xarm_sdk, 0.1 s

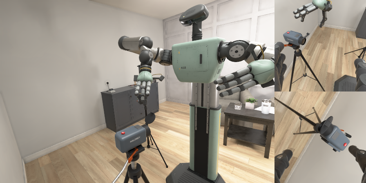R 561 -40 1140, 41 22 -89, 68 57 45, 107, tips 0 -63 145, 23 103 129, 0 62 147, -23 102 129. L 435 255 1217, 24 -89 -39, -97 -24 -4, 126, tips 0 76 145, 23 -74 147, 0 -74 147, -23 -74 147. Camera 999 392 1323, -66 -72 -21, -72 69 -9
right.set_servo_cartesian([561.2, -40.3, 1139.8, 152.9, 4.6, 127.5])
right.set_gripper_position(722)
right.move_thumb(0.0, -63.1, 144.8)
right.move_index(23.0, 102.5, 129.3)
right.move_middle(0.0, 61.7, 146.6)
right.move_ring(-23.0, 102.4, 129.2)
left.set_servo_cartesian([435.4, 254.5, 1216.6, -173.6, -66.8, -82.0])
left.set_gripper_position(850)
left.move_thumb(0.0, 75.8, 144.9)
left.move_index(23.0, -74.1, 146.5)
left.move_middle(0.0, -74.1, 146.5)
left.move_ring(-23.0, -74.1, 146.5)

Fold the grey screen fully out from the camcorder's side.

right.set_servo_cartesian([585.2, -56.2, 1138.8, 152.6, -5.4, 118.4])
right.set_gripper_position(725)
right.move_thumb(0.0, -62.9, 145.2)
right.move_index(23.0, 101.9, 129.1)
right.move_middle(0.0, 62.1, 146.5)
right.move_ring(-23.0, 102.7, 128.9)
left.set_servo_cartesian([435.8, 254.2, 1216.4, -173.4, -66.7, -82.2])
